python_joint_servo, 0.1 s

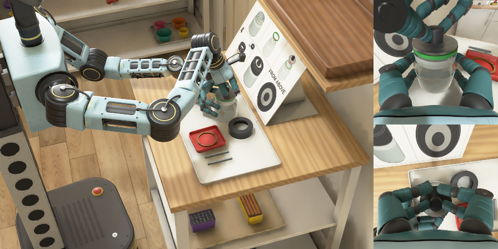R joints 79 36 -73 86 -120 89 -29, 613 -190 102, 39 -9 -92, -24 -97 -1, 5, tips 19 -12 106, 19 9 104, -19 17 108, -19 -17 108. L joints 35 -8 -32 64 -107 39 -153, 586 -179 48, 37 -90 -21, -92 -38 0, 66, tips 19 40 131, 19 -42 131, -19 -45 131, -19 43 131. Torso joints 563. Camera -4 -1359 1222, 26 67 -69, 92 -40 -5
right.servo_j([1.383, 0.626, -1.267, 1.509, -2.096, 1.550, -0.510])
right.gripper.move(0.005)
right.move_thumb(0.019, -0.012, 0.106)
right.move_index(0.019, 0.009, 0.104)
right.move_middle(-0.019, 0.017, 0.108)
right.move_ring(-0.019, -0.017, 0.108)
left.servo_j([0.605, -0.146, -0.562, 1.111, -1.864, 0.689, -2.667])
left.gripper.move(0.066)
left.move_thumb(0.019, 0.040, 0.131)
left.move_index(0.019, -0.042, 0.131)
left.move_middle(-0.019, -0.045, 0.131)
left.move_ring(-0.019, 0.043, 0.131)
torso.move(0.563)

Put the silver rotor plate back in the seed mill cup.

right.servo_j([1.383, 0.626, -1.267, 1.507, -2.096, 1.548, -0.512])
right.gripper.move(0.004)
right.move_thumb(0.019, -0.012, 0.105)
right.move_middle(-0.019, 0.010, 0.103)
right.move_ring(-0.019, -0.008, 0.103)
left.servo_j([0.604, -0.147, -0.560, 1.106, -1.858, 0.688, -2.675])
left.gripper.move(0.051)
left.move_thumb(0.018, 0.006, 0.124)
left.move_index(0.026, 0.007, 0.113)
left.move_middle(-0.012, 0.011, 0.113)
left.move_ring(-0.012, -0.007, 0.113)
